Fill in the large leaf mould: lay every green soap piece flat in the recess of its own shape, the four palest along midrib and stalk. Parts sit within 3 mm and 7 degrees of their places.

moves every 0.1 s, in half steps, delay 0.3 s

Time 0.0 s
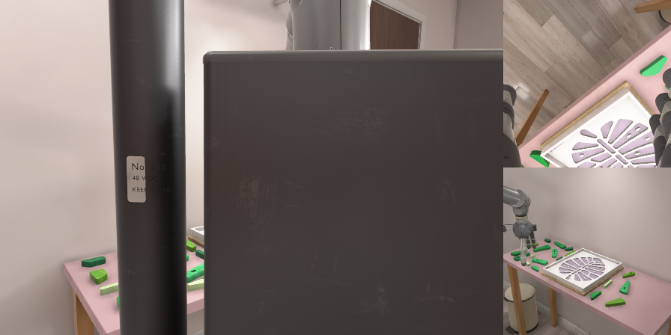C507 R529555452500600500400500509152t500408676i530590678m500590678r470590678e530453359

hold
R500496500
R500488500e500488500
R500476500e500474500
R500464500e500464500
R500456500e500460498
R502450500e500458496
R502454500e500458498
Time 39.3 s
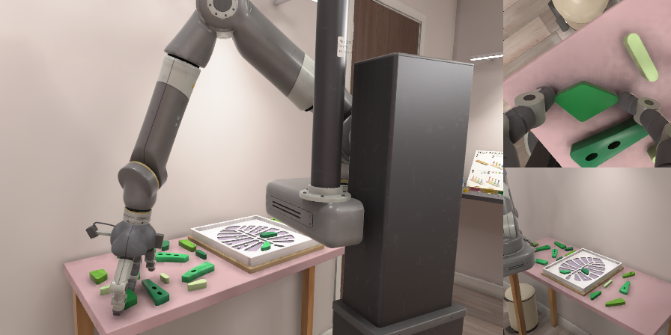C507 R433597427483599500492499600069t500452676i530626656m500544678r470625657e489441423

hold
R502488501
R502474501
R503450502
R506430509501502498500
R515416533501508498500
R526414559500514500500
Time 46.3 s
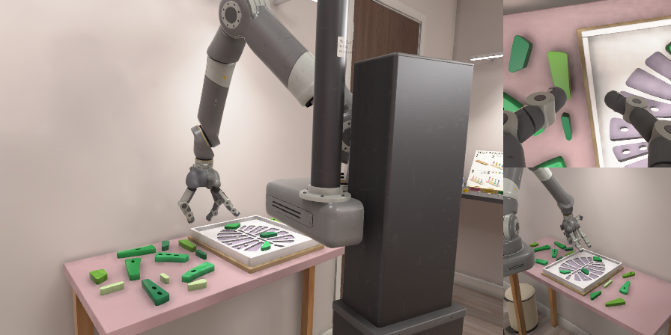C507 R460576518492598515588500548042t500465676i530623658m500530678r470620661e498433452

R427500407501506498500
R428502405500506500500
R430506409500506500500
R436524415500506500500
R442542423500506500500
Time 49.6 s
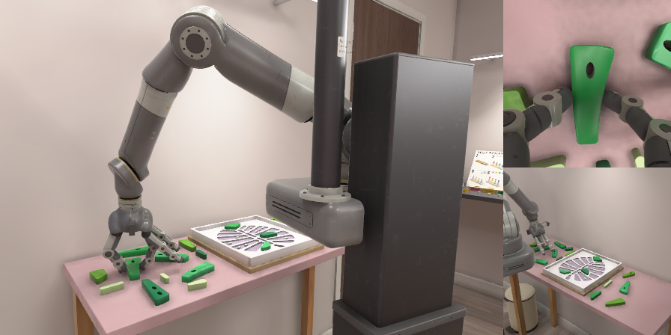C507 R422597468495598517593499537030t500472676i530626656m500526679r470625657e479457415

hold
R500500500
R500490500
R500474500
R503450502500498500500
R510430507500494500500
R527414517500482500500
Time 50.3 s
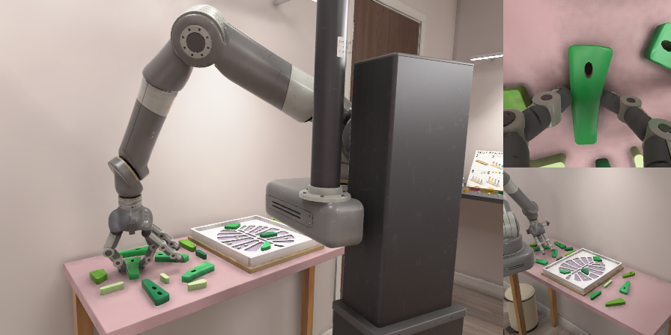C507 R422596468495598517593499537029t500471677i530626656m500524678r470625657e479456415

R551414532501466498500
R573446549501450498500
R588482560498440499500
R586498558498442499500
R578498552500448500500
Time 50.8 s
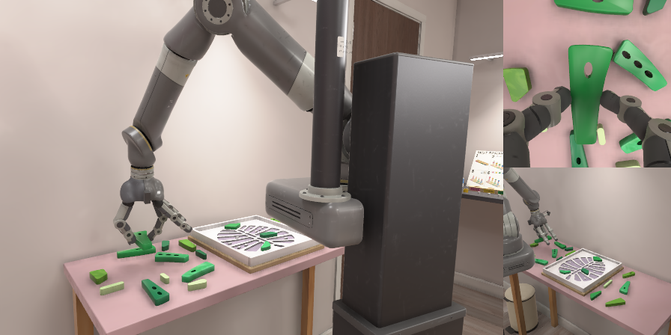C507 R430576473491598516584499555029t500471677i530626656m500524678r470625657e490440418

R573498546500450500500e543470576
R568498545498452499500e538478563
R568500545498454499500e536484556
R568500545500454500500e535488553
R568500545500452500500e535490553
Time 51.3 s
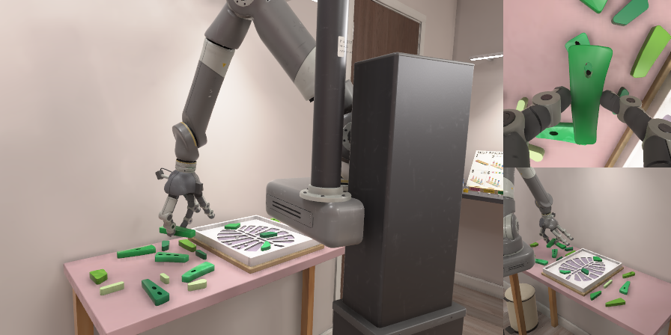C507 R450575486485598510548498588029t500471677i530626656m500524678r470625657e504426443

R567500544498452499500
R567500547498452499500
R570498549500452500500
R573500549500450500500
R574512547500448500500
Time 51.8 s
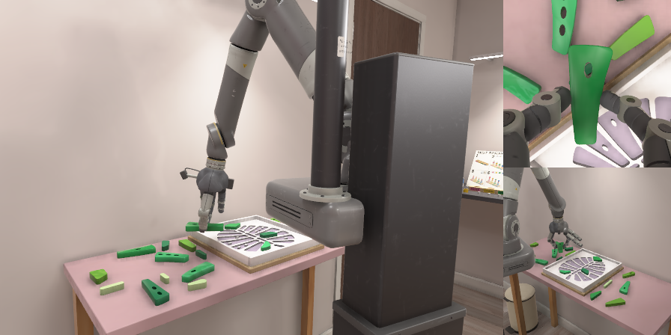C507 R471575500483598501500499600029t500471677i530626656m500524678r470625657e515423458

R575528550498448499500
R562540543498458499500
R540548530500472500500
R521542513500486500500
R508526503
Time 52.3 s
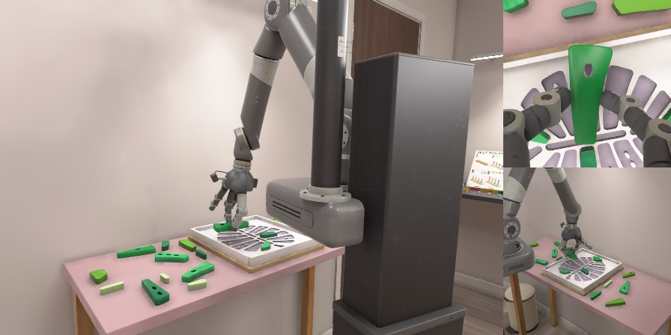C507 R491579513484598493453499588029t500471677i530626656m500524678r470625657e527424476

R502512501
hold
hold
R499504502498498499500
R499508502497496498500
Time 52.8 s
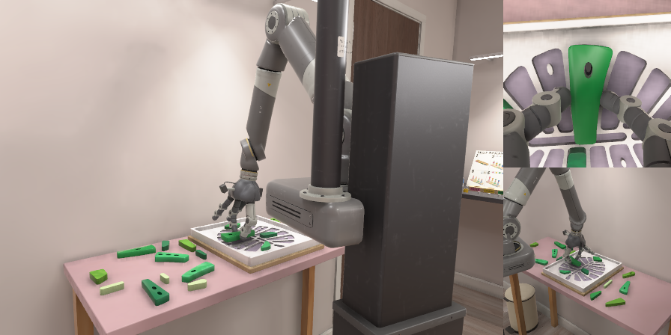C507 R495587516485598491445499584029t500471677i530626656m500524678r470625657e528430486

R499510502
R499510502497500500500
R500508500
R500506500500500500500
hold
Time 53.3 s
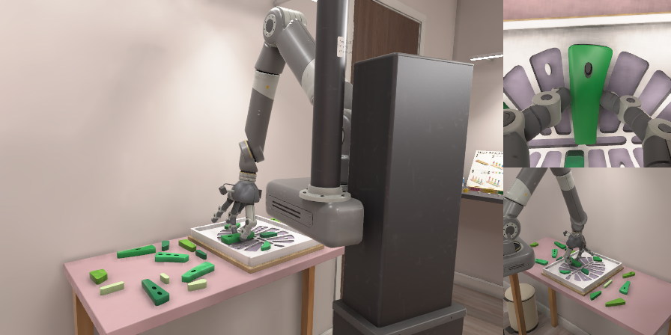C507 R495589516486598489444501583029t500471677i530626656m500524678r470625657e527431488

hold
hold
Rt500490500m500505500
Rt500483499m500509500
Rm500510500
Rt500492499m500506500
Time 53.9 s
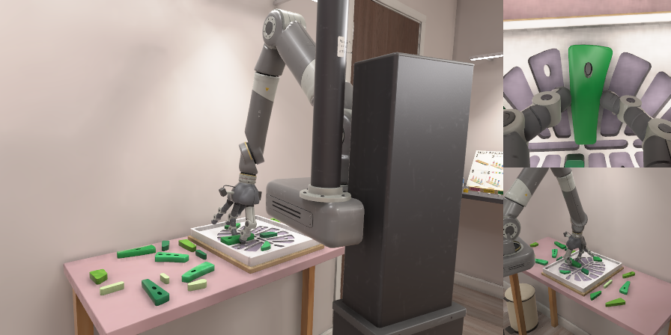C507 R495590516486598489444501583029t500471677i530626656m500524678r470625657e526432489

Rt500503500m500499500
Rt500508500m500496500
Rt500508500
hold
Rt500503500
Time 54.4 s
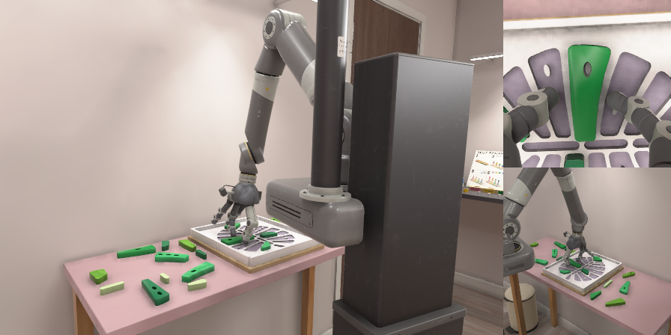C507 R495590516486598489444501583053t500456676i530626656m500533678r470625657e526432489

hold
hold
R500482500t500498500i500499501m500507500r500501499
R498462499500498500500t500492500m500513500
R492458491501496498500
R479466485502492497500r500501499
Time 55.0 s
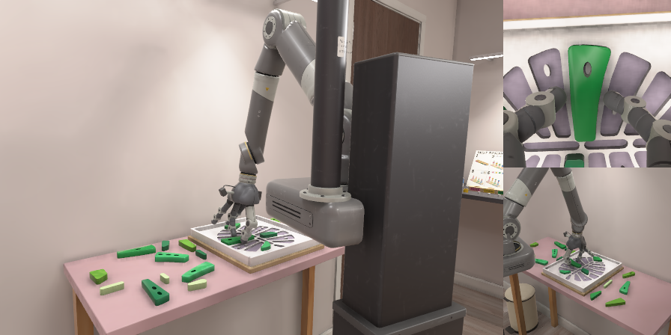C507 R495590516486598489444501583041t500464676i530626656m500529678r470625657e526432489

R457482471505486494500
R439494458509480492500
R426500448510476490500
R420500446512474491500
R425506447510476493500
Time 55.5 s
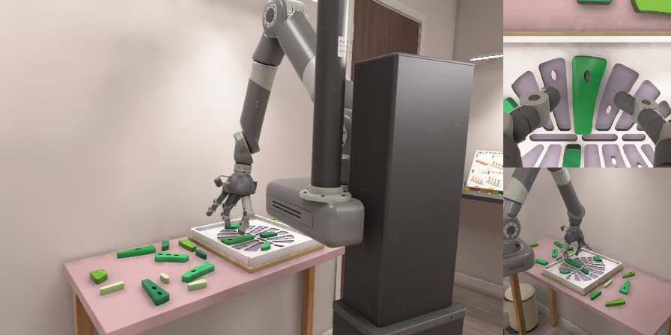C507 R490582513489599490439501579060t500457676i530625656m500541678r470624657e525427479

R434512451510478493500
R452514464508484496500
R471514479507490498500
R488510493
R497504498
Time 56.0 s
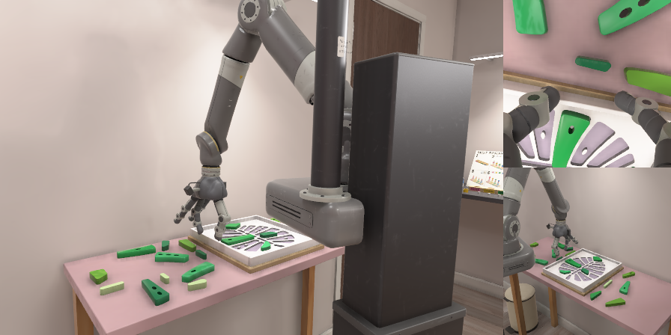C507 R470583499498600498422500563061t500457676i530625656m500541678r470624658e509429465

hold
hold
R500520500
R502542501
R500548503497500500500
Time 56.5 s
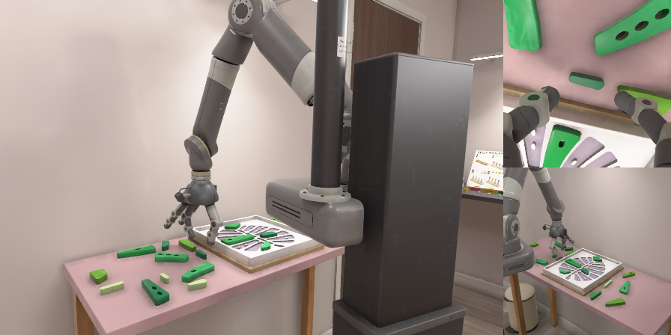C507 R466585496499600501420499560061t500457676i530625656m500541678r470624658e505431462

R500542500
R500530500
R500518500502500501500
R500508500
hold
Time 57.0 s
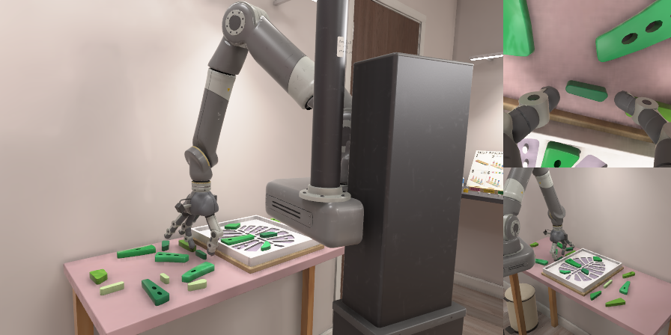C507 R466595496499600500420500559061t500457676i530625657m500542678r470624658e500437467

hold
R500500500t500506500i500501499m500491500r500504497
hold
Rr500502498
hold
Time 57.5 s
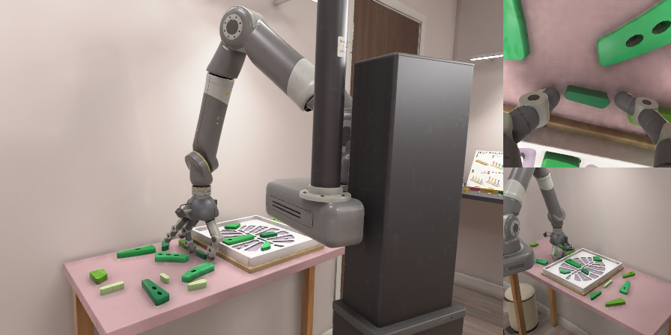C507 R466597496499600500420499560061t500457676i530625657m500541678r470624658e499439468

Rt500503499m500497500
Rt500505499m500496500
Rt500506499m500494500
Rt500506499m500493499
Rt500506499m500492499
Rm500491498
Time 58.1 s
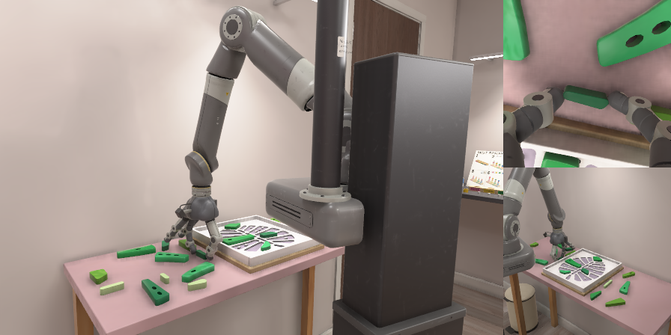C507 R466597496499600500420499559049t500462676i530626656m500534678r470627655e499439468

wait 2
R500488500
R502474501e510482483
R503450502500498500500t500498500m500504500
R505432506500492500500m500506501
R514418525500472500500
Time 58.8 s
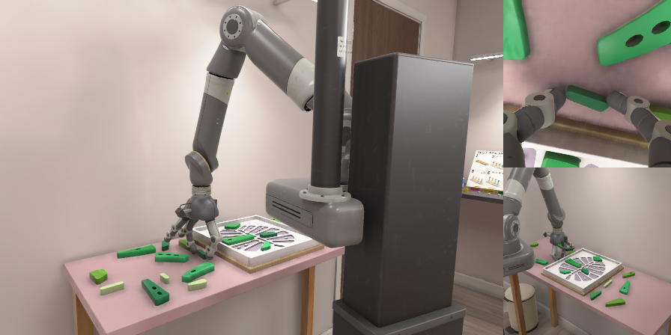C507 R466596496499600500420499559040t500466676i530626656m500529678r470627655e499438468

R526420546498452499500
R537450567498432499500
R544484582498418499500
R546500586500412500500
R546502586500412500500
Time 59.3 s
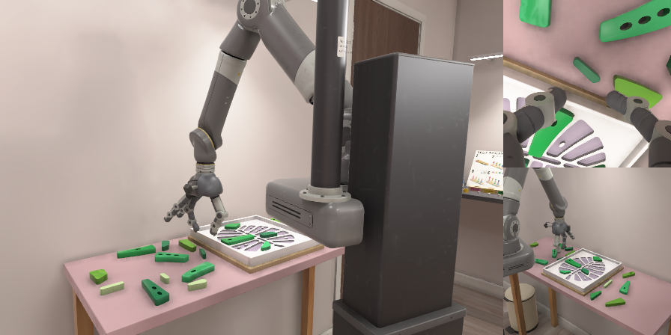C507 R469578502498600500409498541044t500464675i530626656m500532678r470627655e512427464

R547500584500414500500
R546500583500414500500
R546500583500414500500e541516552
R546500583500412500500
R544504582502414501500
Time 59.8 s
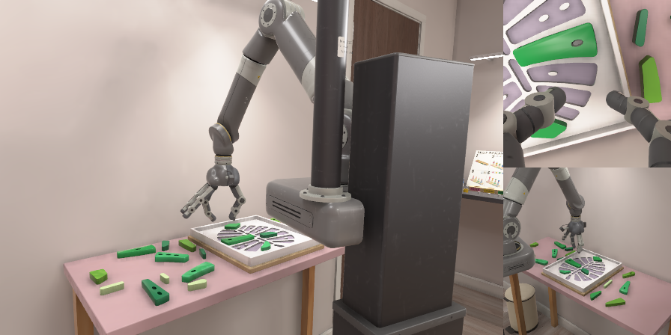C507 R481576524499600499408498461044t500464675i530626656m500532678r470627655e525428482

R545518580502418501500
R538532570500428500500
R526544549500450500500
R515546526503472500500
R506532509503488500500
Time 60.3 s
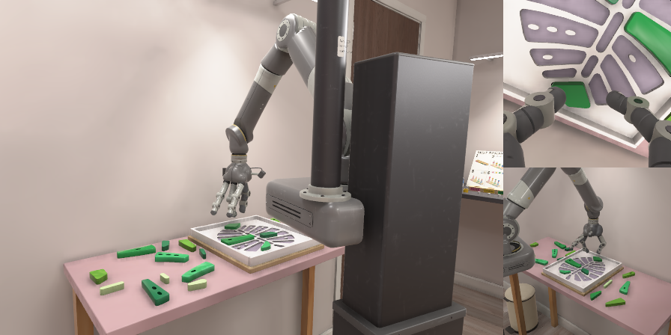C507 R494577547500600498467498406044t500464675i530626656m500532678r470627655e538435498

R500518500
hold
R500502500
hold
hold
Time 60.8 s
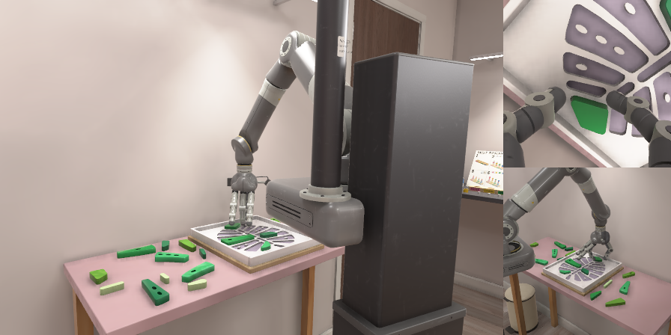C507 R498587554501600498493498400044t500464675i530626656m500532678r470627655e540443506

R500480500
R500460497
R495448486500500497500
R487448473499500494500
R476450452500500490500
R466454431501500486500
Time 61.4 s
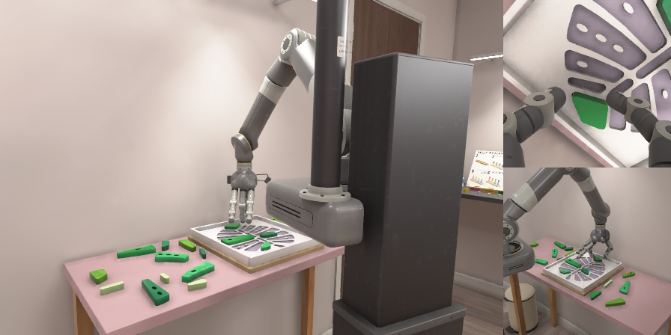C507 R498584555500600499493499400044t500464675i530626656m500532678r470627655e541440504

R464458421500500483500
R464464424499500484500
R471474444499500487500
R483484465499500492500
R492494484
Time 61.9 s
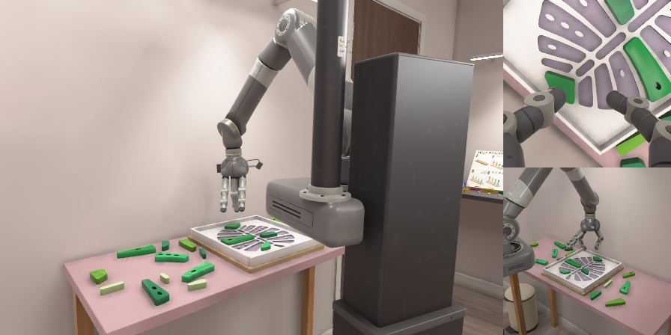C507 R491569540510599499493500400044t500464675i530626656m500532678r470627655e535431492

hold
hold
R497496488500506497500t500496500i500499501m500506500r500498502
R494492471499514494500t500488500m500514500
R489486445499526492500t500480500m500521500
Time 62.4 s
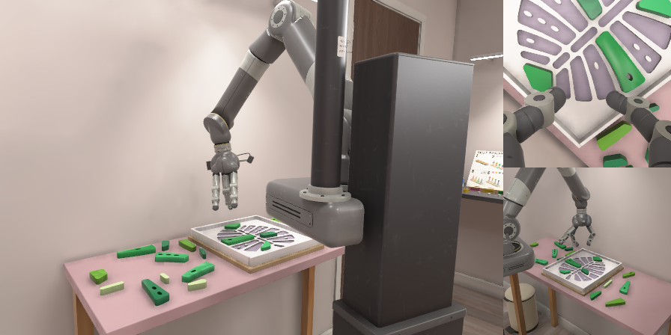C507 R487565531516599499493500400044t500464675i530626656m500532678r470627655e531429486

R485480422497536490500t500474500m500526500
R483476405497544488500t500474500m500528500
R483476398495548486500t500471500m500528500
R481476397492548487500t500470500m500526500
R481476397489548487500t500478501m500521499
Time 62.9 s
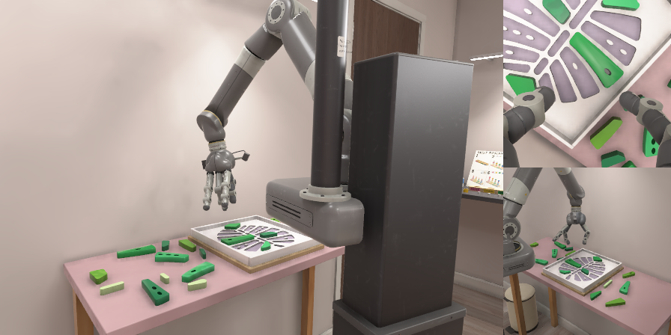C507 R485562519521598495474500403080t500448676i530625656m500551678r470625657e528426481

R484476404488546489500
R486478415489540492500
R489484437492530494500t500496499e497494480
R493490462495518496500
R497496483496508499500
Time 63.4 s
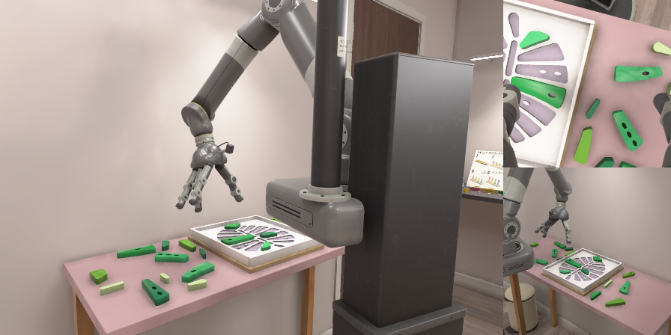C507 R480556491526594478434501425152t500412677i530625656m500589678r470625657e525423473

hold
hold
hold
R495516494502498501500t500504500m500495500
R491536486503494502500t500512500m500487500
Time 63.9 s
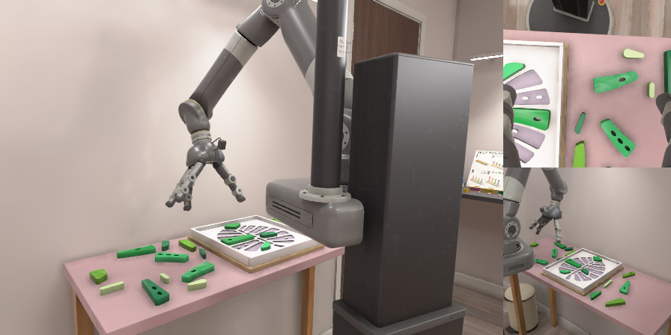C507 R478553481525592470423500436152t500408676i530625656m500590678r470625657e525422470

R483564475508490506500t500512500m500488500
R478584466510486510500t500510500m500489500
R475588457512482514500t500508500m500495500
R474582454514480515500t500507500m500495500
R473570455514482515500t500502500m500499500
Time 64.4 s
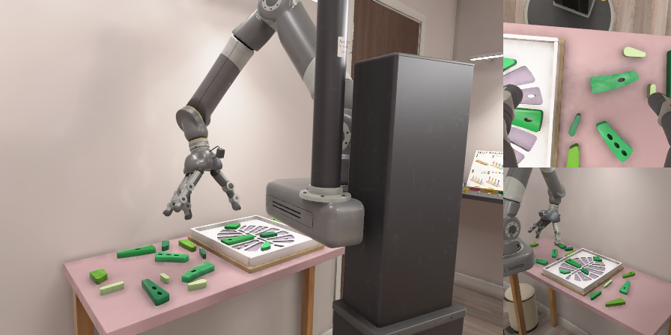C507 R476561478524593473426500433138t500417676i530625656m500579678r470625657e521424471

R475556459509484514500t500502501i500497503m500486501r500498501
R484536471506488512500t500498499i500499500m500498500r500500499
R490520483506492509500t500503499m500499500r500501499
R496508492t500504500m500496500r500501499
Rt500513502i500499501m500481501r500496503
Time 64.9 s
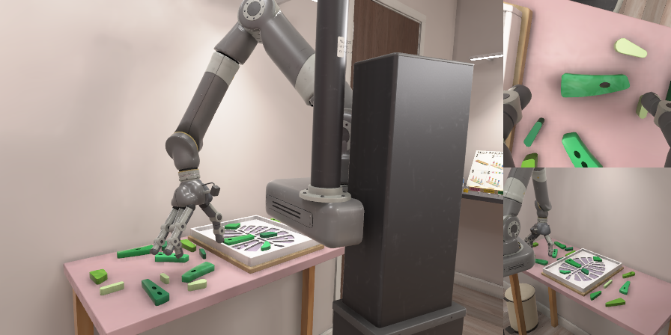C507 R469582467517598486438500422124t500424677i530625657m500571678r470624658e509431470

Rt500502500i500505496m500498500r500500501
Rt500499499i500505496m500508499
R500500500r500503498
Ri500503497
hold
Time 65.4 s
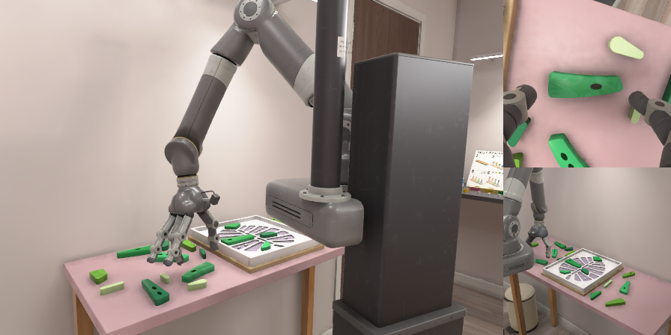C507 R467585465513599489440500420102t500432677i530620662m500557679r470622659e507431468

hold
hold
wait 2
R502522501
R502542501500498500500
R500548503
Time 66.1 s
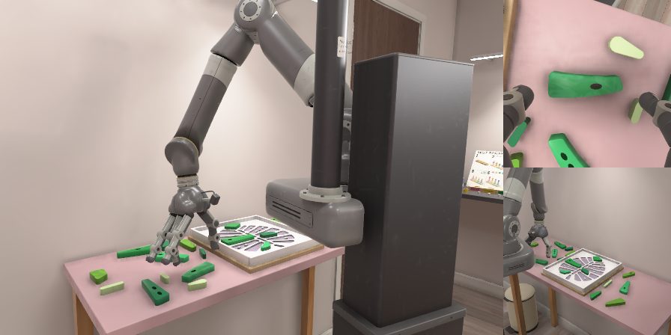C507 R467585465513599489440499420119t500428676i530625657m500570678r470625657e507431468

R500542500
R501530498
R500518500
R499508502
R502502501
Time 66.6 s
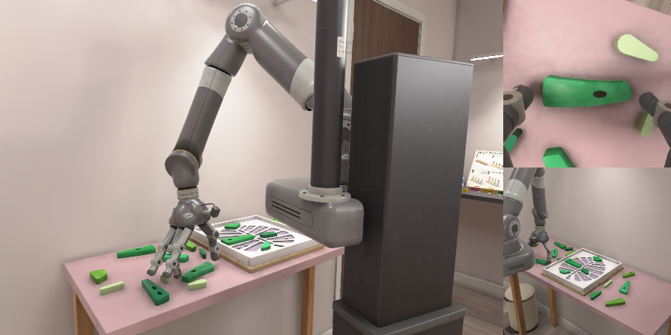C507 R468594465514598489441500419119t500427676i530625657m500570678r470625657e501438471

hold
hold
Rt500506500i500501499m500492500r500501499
R500500500
hold
